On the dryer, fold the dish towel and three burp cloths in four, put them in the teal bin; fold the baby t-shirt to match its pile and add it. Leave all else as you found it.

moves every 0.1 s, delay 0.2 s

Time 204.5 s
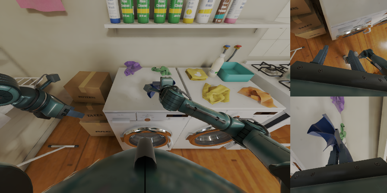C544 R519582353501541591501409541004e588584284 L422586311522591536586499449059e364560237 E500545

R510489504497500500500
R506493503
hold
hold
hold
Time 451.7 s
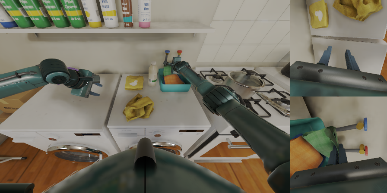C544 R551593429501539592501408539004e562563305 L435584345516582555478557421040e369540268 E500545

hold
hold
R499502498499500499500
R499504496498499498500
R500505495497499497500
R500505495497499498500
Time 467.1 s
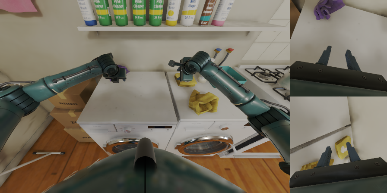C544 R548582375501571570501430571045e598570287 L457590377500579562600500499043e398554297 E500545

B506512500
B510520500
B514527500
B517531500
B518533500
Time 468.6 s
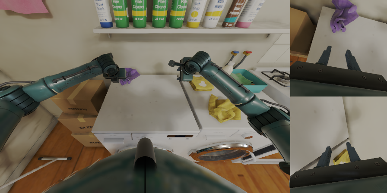C544 R548582375501571571501429571045e597570287 L456589377500579562600500499043e397554297 E500545

hold
hold
R500502500 L500502500
R500509500e500509500 L500509500e500509500
R500517500e500518500 L500517500e500518500
R500524500e500523500 L500524500e500523500
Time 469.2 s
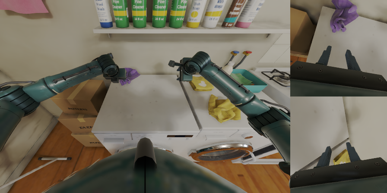C544 R548582375501571571501429571045e597570287 L457590377500579562600500499043e398554297 E500545

R500527500e500524499 L500527500e500524499
R500526500e500523499 L500526500e500524499
R500521500e500521500 L499522500e500521500
R500520500e500520500 L500520500e500520500
R500519500e500520500 L500519500e500520500
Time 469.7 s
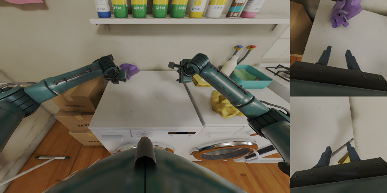C544 R548584375501571570501430571045e597571286 L457591377500579562600500499043e398555297 E500545

R500518500e500519501 L500518500e500520500
R500514500e500518502 L500514500e500518501
R500507500e500510502 L500507500
Re500503501
hold
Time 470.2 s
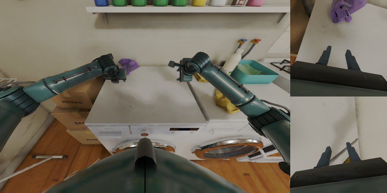C544 R548582375501571570501430571045e597569286 L456590377500579562600500499043e398553297 E500545

hold
hold
L502501513500500500503
L503500528501500500505
L505499540502500500500
L506498544
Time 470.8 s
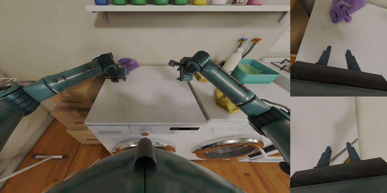C544 R548582375501571571501429571045e597569287 L457589379500579562600500499046e399554298 E500545

L505498541502500500500
L504498534
L502499520502500500500
L501500507501500500503
Le499497500
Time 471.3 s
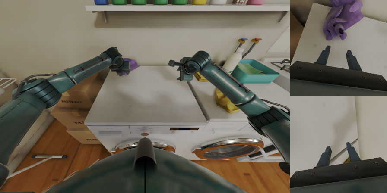C544 R548582375501571570501430571045e597569287 L459589399500577563600500499048e413553305 E500545

hold
hold
hold
L502503507501504499496
L505507514503507499492
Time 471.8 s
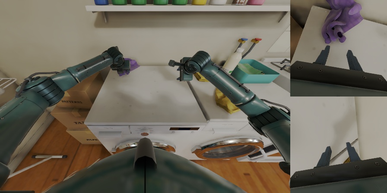C544 R548582375501571571501429571045e597570287 L460589401500577564600500499051e415552306 E500545

L508511520504510499500
L509513523504512499500
L507515524503509500500
L505516523502505500500
L504514519
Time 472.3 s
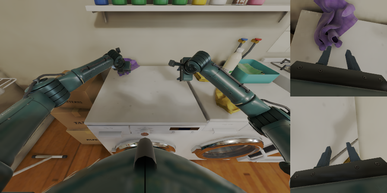C544 R548582375501571570501430571045e597570287 L462593408510574567599499485043e419554307 E500545

L502511514
L500506508
L500502503500500500500
hold
hold
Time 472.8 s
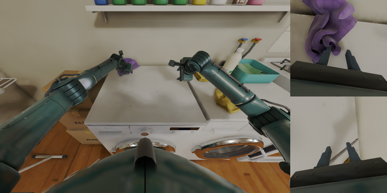C544 R548582375501571570501430571045e597570287 L464600417513573567598499481043e433554309 E500545

hold
hold
L500501500500500500497
L500504498
L500508496500500501500
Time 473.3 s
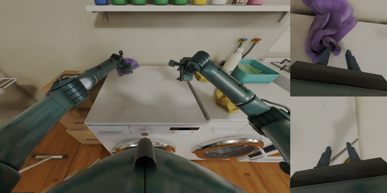C544 R548582375501571571501429571045e597570287 L464600417513573567598499481042e434554309 E500545

L499508497
L499506499
L500504499
L500504499499499500495
hold
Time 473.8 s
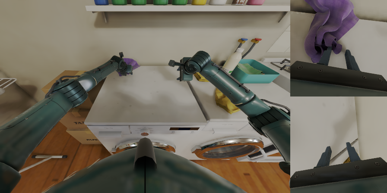C544 R548582375501571571501429571045e597570287 L464602416513573568598501481040e432556308 E500545

L500504500499500500493
hold
L501504499499500499495
hold
L500504499499500499494
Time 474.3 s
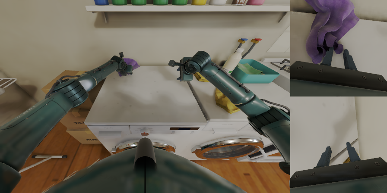C544 R548582375501571571501429571045e597570287 L464602416512573568598501481025e433556309 E500545

hold
L500504499499500500495
hold
hold
hold
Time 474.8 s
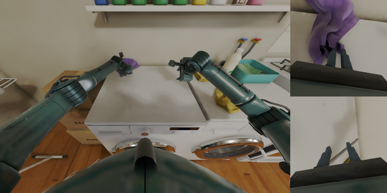C544 R548582375501571571501429571045e597570287 L464602416512573568598501481014e432556308 E500545

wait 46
L500503500499500500493
L500503500499500500493
L501504499499500499495
hold
hold
hold
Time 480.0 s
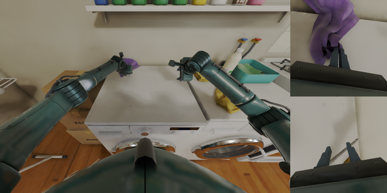C544 R548582375501571571501429571045e597570287 L464602416512573568598501481005e432556308 E500545

hold
hold
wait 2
L500503500
hold
hold
